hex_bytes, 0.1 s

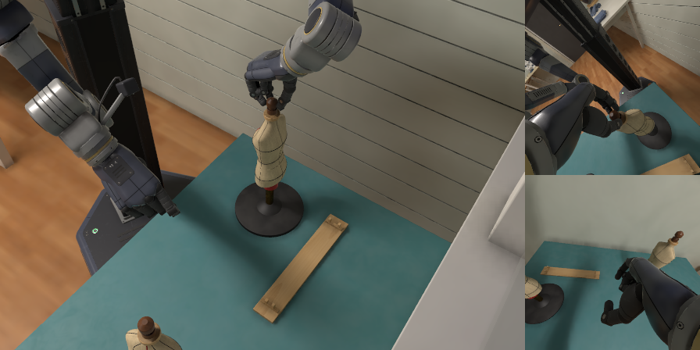R -163 717 550, 34 91 24, 58 0 -82, 30, tips 16 16 107, 16 78 108, 6 44 74, -10 40 66, -22 40 59. L 25 648 728, 0 100 0, 78 0 -63, 16, tips 17 -32 125, 24 -61 125, 5 -63 126, -10 -43 56, -22 -42 51. Base. Camera 989, 1 77 64, 100 -1 0

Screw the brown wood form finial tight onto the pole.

800800800800800800AFC800800800800800800800800800800800800800800800800800800800800800C757FD8178018017E98018007EB801800800800800800800800800800
